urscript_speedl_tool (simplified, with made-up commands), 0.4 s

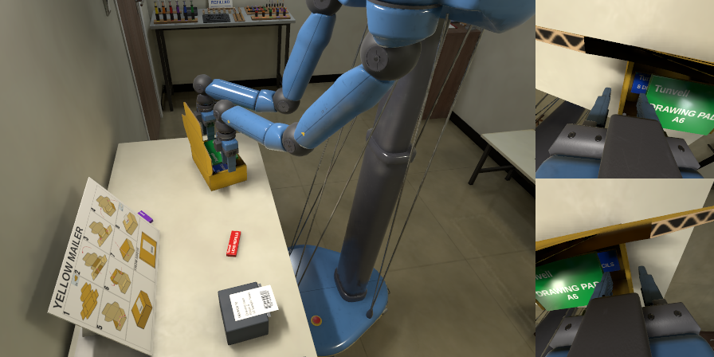R -232 823 1238, 0 100 1, -45 -1 89, 48. L -133 826 1046, 1 100 -2, -45 2 89, 48. Base. Camera 929, 1 65 76, 100 -2 0

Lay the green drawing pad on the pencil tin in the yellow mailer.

right: speedl(in_tool([0.000, 0.005, 0.000, 0.00, 0.00, -0.01]), a=5)
right: rq_move(120)
left: speedl(in_tool([-0.002, 0.005, 0.000, -0.01, -0.01, -0.01]), a=5)
left: rq_move(120)
set_base([0.000, -0.001, -0.001])
